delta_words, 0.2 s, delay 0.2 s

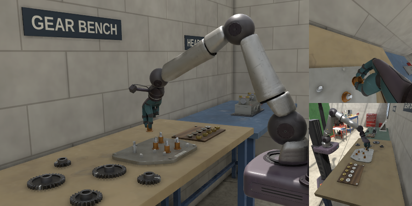R -34 280 1305, 0 100 1, -31 -1 95, 13, tips 15 30 124, 23 58 125, 5 60 125, -10 43 55, -22 42 51. Base. Camera 1241, 0 14 99, 100 3 0

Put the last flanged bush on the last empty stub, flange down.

R left 55 down 1 near 76 tipaway 0 close 13t501515495i498492497m500492497r500500500l500500500
